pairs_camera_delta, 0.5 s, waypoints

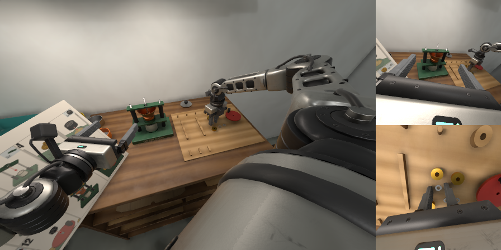R 139 -18 711, 0 72 70, 80 -41 43, 28. L -208 6 367, 10 -56 82, 99 7 -8, 106. Base. Head -44 44. Camera 501, 0 -72 -69

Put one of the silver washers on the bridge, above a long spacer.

R: position x=+0 y=+2 z=+2 rotation rx=-0.5 ry=+0.3 rz=-0.4 grip=-28 | L: position x=+0 y=+0 z=+1 | base forward=+0 left=+0 turn_left=+0.0
